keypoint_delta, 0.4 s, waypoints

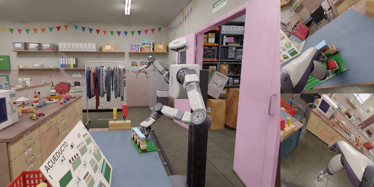R 20 71 1882, 0 100 0, -100 0 -7, 96, tips 15 -12 123, 21 106 124, 4 106 125, -13 107 122, -28 104 102. L 33 465 1183, -5 100 2, 94 4 34, 15, tips 14 -27 124, 15 -68 125, 6 -45 62, -10 -43 56, -22 -42 51. Base. Camera 522, 0 13 99, 100 0 0

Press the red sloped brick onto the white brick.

R499500500 L500504501487499493513500503t502481494i503519494m500501501r501501500l501501501 B500500500
